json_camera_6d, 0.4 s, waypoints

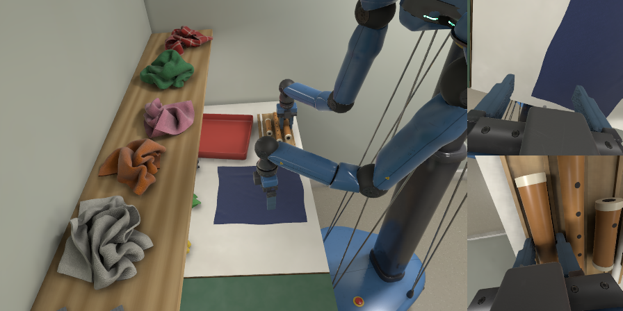R 264 -150 1706, 8 73 68, -100 6 5, 36. L 120 140 1200, 8 73 68, -16 -66 73, 94. Base. Camera 1855, -8 -73 -68
{"right": {"position": [0.264, -0.150, 1.706], "rotation": [0.005, 0.680, -0.734, -0.997, 0.064, 0.053], "gripper": 0.036}, "left": {"position": [0.120, 0.140, 1.200], "rotation": [-0.984, 0.165, -0.061, -0.156, -0.662, 0.733], "gripper": 0.094}, "base": [0.000, 0.000, 0.000]}

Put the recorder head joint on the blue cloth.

{"right": {"position": [0.264, -0.151, 1.704], "rotation": [0.004, 0.680, -0.733, -0.997, 0.063, 0.053], "gripper": 0.027}, "left": {"position": [0.120, 0.140, 1.200], "rotation": [-0.984, 0.165, -0.061, -0.156, -0.662, 0.733], "gripper": 0.094}, "base": [0.000, 0.000, 0.000]}
